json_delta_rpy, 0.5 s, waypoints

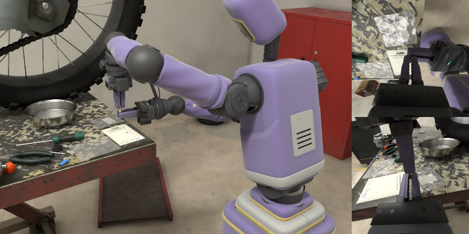R 358 333 31, 13 99 0, 99 -13 0, 5. L 361 337 64, 1 -1 -100, -13 -99 1, 4. Camera -538 761 447, 75 -52 -39, -56 -83 2

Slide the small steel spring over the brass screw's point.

{"right": {"position": {"x": 1.6, "y": -0.7, "z": 0.2}, "rotation": {"roll": 0.2, "pitch": 0.2, "yaw": -0.3}, "grip": 0.07}, "left": {"position": {"x": 0.1, "y": 3.1, "z": -2.0}, "rotation": {"roll": 0.1, "pitch": 0.4, "yaw": -0.1}, "grip": 0.08}}
